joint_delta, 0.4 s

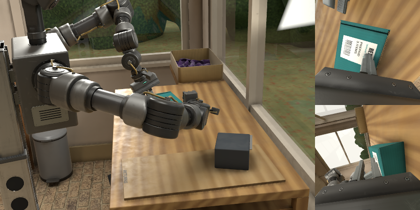R joints 82 52 -106 103 5 27 -17, 561 -128 126, 19 97 -17, -2 -17 -99, 20. L joints 114 1 -109 118 -61 -11 115, 469 -23 95, 36 -20 -91, -93 -3 -36, 0. Torso joints 708. Base. Camera 5 -1458 697, 29 88 -37, 94 -33 -6

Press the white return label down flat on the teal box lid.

R578603503524432540532533 L482518490418518524407500 B500500500
